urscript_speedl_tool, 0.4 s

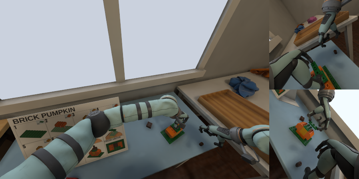R 374 485 192, 0 100 0, -52 0 86, 36, tips 13 6 94, 13 73 95, 5 36 62. L 253 467 248, 12 97 -22, -86 0 -50, 27, tips 14 -12 92, 13 -66 92, 5 -38 53. Base. Head -1 28. Camera 568, 0 64 77, 100 0 0

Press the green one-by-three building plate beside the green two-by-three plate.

speedl(in_tool([0.000, 0.000, 0.000, 0.00, 0.00, 0.00]), a=5) # right
rq_move(139) # right
set_thumb([0.000, 0.000, 0.000]) # right
set_index([0.000, 0.000, 0.000]) # right
set_middle([0.000, 0.000, 0.000]) # right
speedl(in_tool([-0.006, -0.003, 0.028, -0.01, 0.01, 0.01]), a=5) # left
rq_move(218) # left
set_thumb([0.000, 0.000, 0.000]) # left
set_index([0.000, 0.000, 0.000]) # left
set_middle([0.000, 0.000, 0.000]) # left
set_base([0.000, 0.000, 0.000])
set_head([0.00, 0.00])
